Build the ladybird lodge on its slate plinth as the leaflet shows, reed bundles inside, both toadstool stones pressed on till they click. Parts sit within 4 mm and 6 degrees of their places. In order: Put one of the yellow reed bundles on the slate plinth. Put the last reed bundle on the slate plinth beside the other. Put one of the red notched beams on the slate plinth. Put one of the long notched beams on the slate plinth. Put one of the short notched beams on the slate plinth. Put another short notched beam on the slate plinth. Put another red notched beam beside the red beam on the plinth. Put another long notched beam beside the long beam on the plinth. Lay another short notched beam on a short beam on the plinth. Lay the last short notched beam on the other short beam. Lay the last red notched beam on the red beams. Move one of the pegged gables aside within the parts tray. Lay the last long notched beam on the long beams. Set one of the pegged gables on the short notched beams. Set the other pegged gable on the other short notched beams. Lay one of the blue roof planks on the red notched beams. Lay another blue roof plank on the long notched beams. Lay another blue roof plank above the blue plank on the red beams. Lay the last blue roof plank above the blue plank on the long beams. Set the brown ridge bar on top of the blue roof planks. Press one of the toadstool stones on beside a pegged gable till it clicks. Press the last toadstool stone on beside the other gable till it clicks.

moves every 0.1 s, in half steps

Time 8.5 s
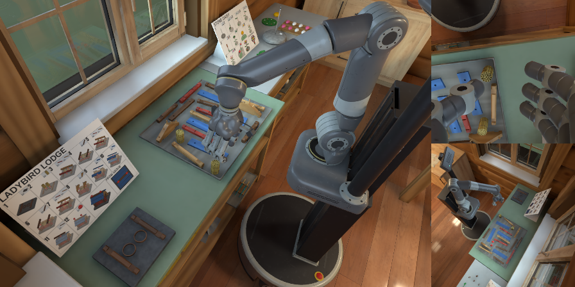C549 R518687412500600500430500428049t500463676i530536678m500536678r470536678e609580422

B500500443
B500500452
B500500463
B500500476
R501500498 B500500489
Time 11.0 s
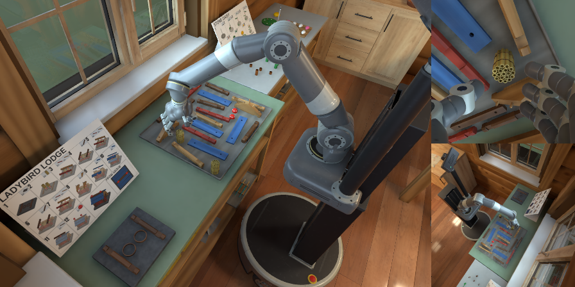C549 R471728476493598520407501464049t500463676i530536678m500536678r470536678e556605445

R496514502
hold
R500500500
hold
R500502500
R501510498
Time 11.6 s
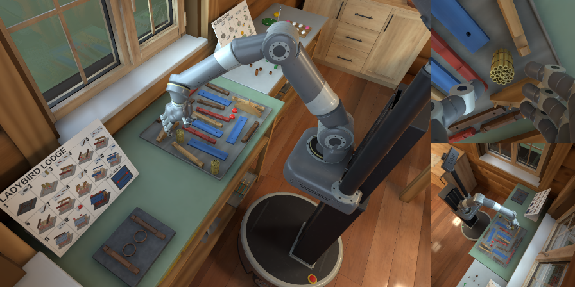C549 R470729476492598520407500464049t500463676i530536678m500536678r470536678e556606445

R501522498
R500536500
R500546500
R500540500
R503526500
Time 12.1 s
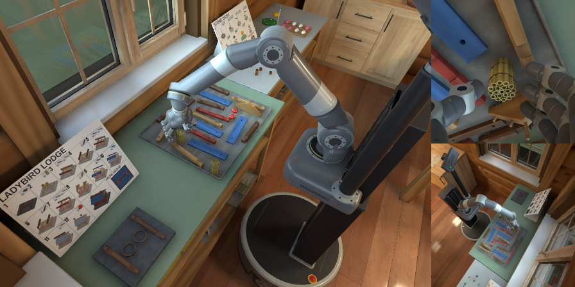C549 R470739476492598520407500464049t500463676i530536678m500536678r470536678e552610445

R502512501502500501500
hold
R500500500
Rt500504500i500496500m500496500r500496500
Rt500510500i500489500m500489500r500489500
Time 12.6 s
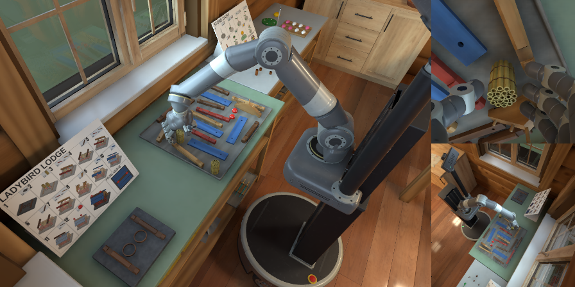C549 R471740476492597521407500464049t500463676i530535678m500535678r470535678e551610445

Rt500503500i500499500m500499500r500499500
Rt500502500i500498500m500498500r500498500
Rt500501500i500500501m500500501r500500501
Rt500505499i500496500m500496500r500496500
Rt500503500i500497500m500497500r500497500
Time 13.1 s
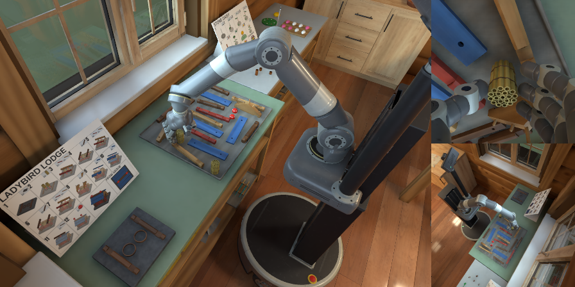C549 R471740476492597521407500464037t500469676i530530678m500530678r470530678e551610445

hold
Rt500504499i500497499m500497499r500497499
Rt500508498i500496499m500495499r500496499
Rt500509498i500496499m500494499r500496499
Ri500496499m500493498r500496499
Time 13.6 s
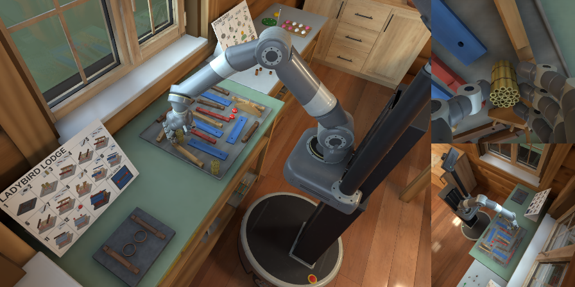C549 R471740476492597521407500464033t500473675i530525677m500529678r470525677e551610445

Rt500508498i500496499m500491498r500496499
Rm500490498
hold
R500498500
R500488500
R500474500498500499500t500506498
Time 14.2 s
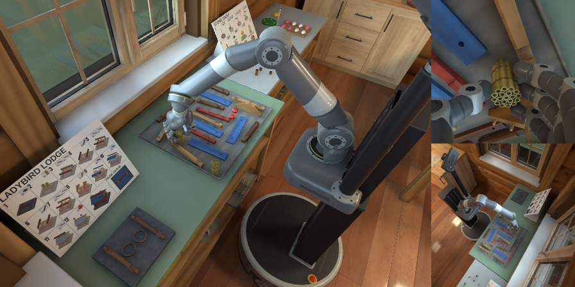C549 R470739476492597521407500464032t500474675i530521676m500530679r470521676e551610445

R500456497t500505499
R497446490
R492448464498494499500i500500501r500500501
R483456432500486497500t500505499m500491498
R475464404498474496500t500505499i500501501m500492498r500501501
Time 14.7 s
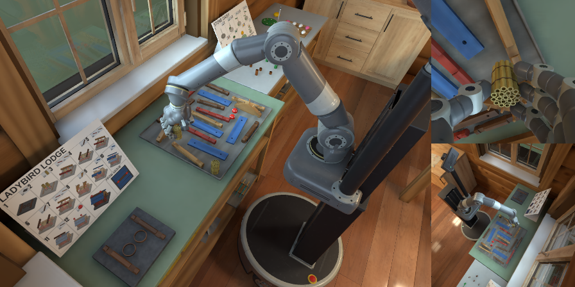C549 R469728470492598519408500461032t500473676i530521677m500529679r470521677e556605442

R469470382496464495500t500504499m500493498
R467478375496458495500t500503499i500501500r500501500
R466484369495452496500t500502499i500502500m500494498r500502500
R467488368495448496500t500501499
R468490370497446498500
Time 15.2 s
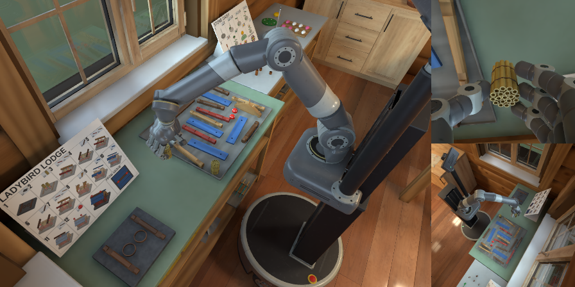C549 R460721433489599512433502425033t500472676i530523677m500529678r470523677e554605434

R466494369496444499500t500505499i500499500m500493499r500499500
R467498368496442499500t500508498i500498499m500492498r500498499
R466500369496442502500t500510497i500497499r500497499
R466502369496442502500m500491498
R467504368498442503500t500507498i500499500r500499500
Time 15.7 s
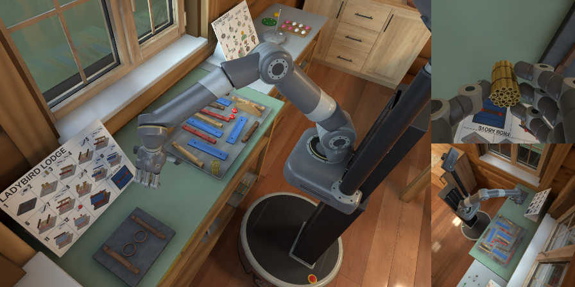C549 R451720396486599502482500402032t500474675i530521677m500529679r470521677e546613426

R466506369496444505500m500491498
R468508370498448506500t500505499m500491498
R468510370498450506500i500501500m500492498r500501500
R468514370497454508500t500504499
R467520378498460509500
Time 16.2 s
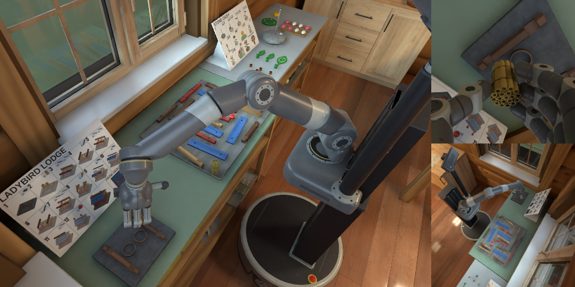C549 R442723360483598493532499405033t500474675i530522677m500530679r470522677e536628412

R473524397500468507500t500503499
R480526420499478504500m500491497
R487524450499488504500t500504499
R492520477
R496510492t500507498i500499500m500491498
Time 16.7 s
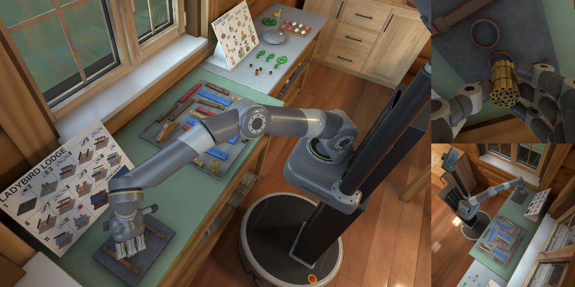C549 R437729341482598490549500413033t500473676i530522677m500529678r470522677e532642400

Rr500499500
hold
hold
R501510506496500499500
R497520510493502500500t500505499i500501500m500491498
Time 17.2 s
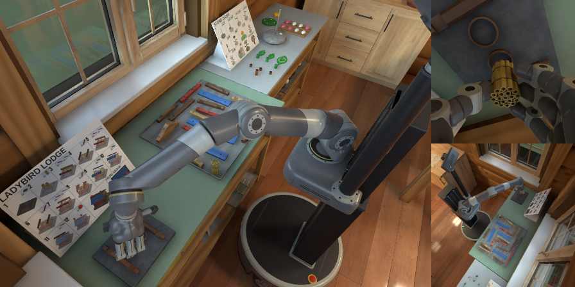C549 R437731341481598489549499413032t500473675i530521677m500529679r470521677e531642401

R496524512493502500500m500492498r500501500
R501524506
R500520503
R500514500t500505499
R500506500
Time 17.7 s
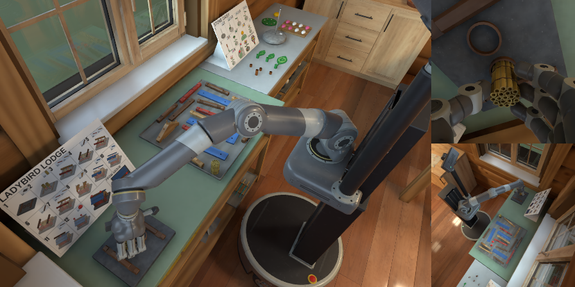C549 R436737342482597486548496412033t500473676i530522677m500529679r470522677e530644403

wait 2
R500502500t500503499m500494499
Rt500501500m500498500
Rt500499500i500501500m500501500r500501500
Rt500498500i500502500m500502500r500502500
Rt500496500i500504500m500503500r500504500
Rt500495500i500505500m500504500r500505500
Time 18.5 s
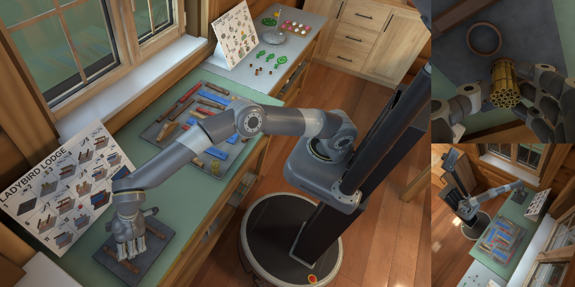C549 R436737342482597486548496412037t500471676i530524677m500531679r470524677e530644403

Rt500491500i500511501m500507500r500511501
Ri500510501m500504499r500510501
hold
hold
Ri500502500r500502500
hold
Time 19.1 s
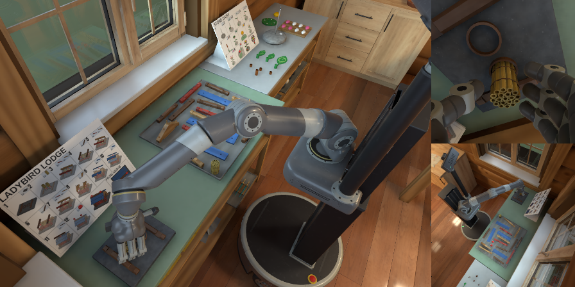C549 R436737342482597486548496412051t500462676i530535678m500536678r470535678e530644403

hold
R502488501
R502474501m500499500
R502458501
R505448506
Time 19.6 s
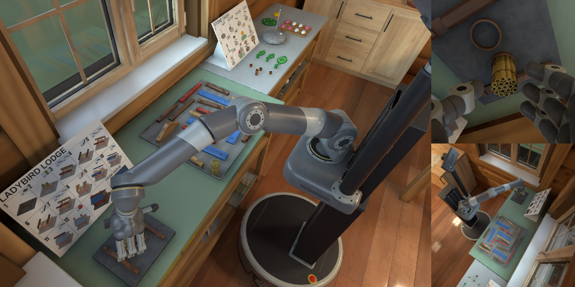C549 R437730343481597486548496412050t500462676i530536678m500536678r470536678e531642403

R522448524501502498500
R539452547
R559460572501502496500
R575470589503502492500
R583480595504504491500
